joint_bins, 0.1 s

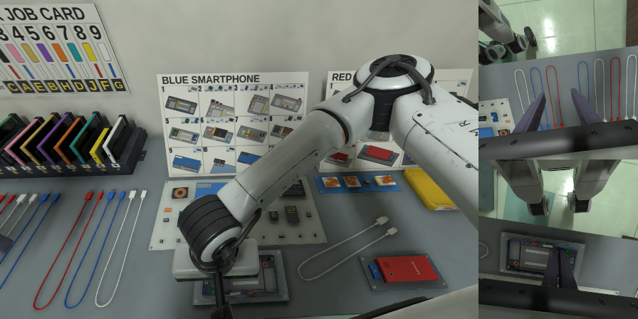R joints 90 13 -110 122 -101 74 -56, 271 -17 25, 0 0 -100, 21 98 0, 3. L joints 119 73 -116 113 99 -89 26, 397 365 166, 0 0 -100, 20 98 0, 60. Torso joints 360. Base. Camera 147 -21 526, 66 -18 -73, -26 -97 0

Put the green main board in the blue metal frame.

128 128 128 128 128 128 128 11 128 128 128 128 128 128 128 119 128 128 128 128
